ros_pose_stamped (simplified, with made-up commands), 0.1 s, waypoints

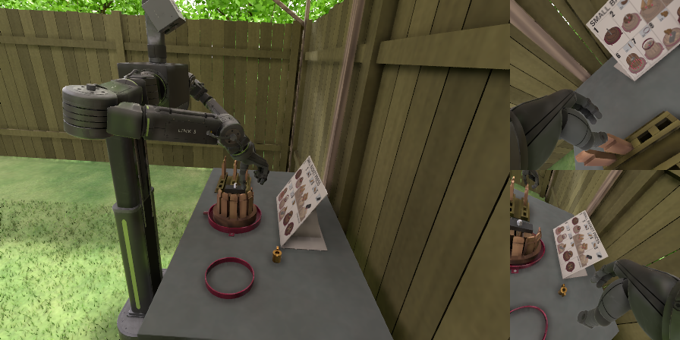R 433 -329 370, 0 1 -100, 76 65 1, 50, tips 13 8 105, 20 70 105, 5 71 105, -8 33 55, -17 32 50. L 383 394 185, 0 0 -100, -100 -5 0, 21, tips 12 -22 105, 20 -56 106, 5 -56 106, -8 -34 56, -18 -33 50. Base. Camera 450 -1044 715, -1 92 -39, 100 4 5
right_pose: {position: {x: 0.4331, y: -0.3292, z: 0.3697}, orientation: {x: 0.420, y: 0.908, z: 0.003, w: 0.001}}
right_gripper: {position: 0.0498}
right_thumb: {thumb_x: 0.0125, thumb_y: 0.0081, thumb_z: 0.1047}
right_index: {index_x: 0.0199, index_y: 0.0704, index_z: 0.1052}
right_middle: {middle_x: 0.0050, middle_y: 0.0706, middle_z: 0.1054}
right_ring: {ring_x: -0.0081, ring_y: 0.0335, ring_z: 0.0553}
right_little: {little_x: -0.0175, little_y: 0.0324, little_z: 0.0498}
left_pose: {position: {x: 0.3832, y: 0.3936, z: 0.1851}, orientation: {x: -0.723, y: 0.691, z: 0.000, w: 0.001}}
left_gripper: {position: 0.0213}
left_thumb: {thumb_x: 0.0123, thumb_y: -0.0221, thumb_z: 0.1048}
left_index: {index_x: 0.0202, index_y: -0.0562, index_z: 0.1055}
left_middle: {middle_x: 0.0055, middle_y: -0.0558, middle_z: 0.1055}
left_ring: {ring_x: -0.0080, ring_y: -0.0337, ring_z: 0.0557}
left_little: {little_x: -0.0175, little_y: -0.0326, little_z: 0.0500}
base: {forward: 0.0000, left: 0.0000, turn_left: 0.000}

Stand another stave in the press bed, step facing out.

right_pose: {position: {x: 0.4330, y: -0.3294, z: 0.3697}, orientation: {x: 0.414, y: 0.910, z: 0.003, w: 0.002}}
right_gripper: {position: 0.0505}
right_thumb: {thumb_x: 0.0125, thumb_y: 0.0083, thumb_z: 0.1047}
right_index: {index_x: 0.0199, index_y: 0.0706, index_z: 0.1052}
right_middle: {middle_x: 0.0059, middle_y: 0.0708, middle_z: 0.1054}
right_ring: {ring_x: -0.0081, ring_y: 0.0335, ring_z: 0.0555}
right_little: {little_x: -0.0181, little_y: 0.0324, little_z: 0.0492}
left_pose: {position: {x: 0.3804, y: 0.4120, z: 0.1826}, orientation: {x: -0.713, y: 0.701, z: 0.000, w: 0.001}}
left_gripper: {position: 0.0208}
left_thumb: {thumb_x: 0.0125, thumb_y: -0.0220, thumb_z: 0.1048}
left_index: {index_x: 0.0201, index_y: -0.0562, index_z: 0.1055}
left_middle: {middle_x: 0.0054, middle_y: -0.0558, middle_z: 0.1055}
left_ring: {ring_x: -0.0081, ring_y: -0.0336, ring_z: 0.0541}
left_little: {little_x: -0.0173, little_y: -0.0326, little_z: 0.0501}
base: {forward: 0.0001, left: 0.0000, turn_left: 0.000}
